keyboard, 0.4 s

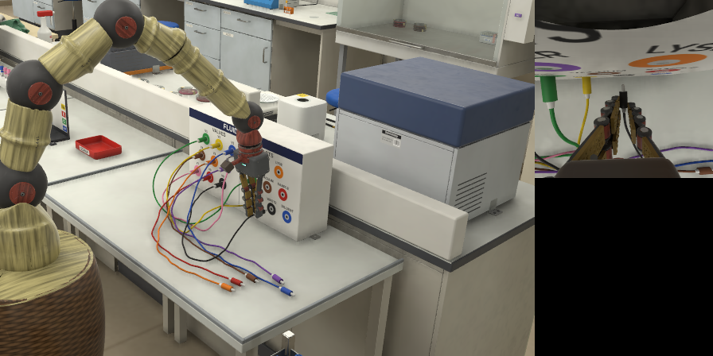R 4 814 1672, 11 99 9, 67 0 -74, 12. Base. Camera 889, 2 39 92, 100 -4 0

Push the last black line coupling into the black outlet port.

> x12
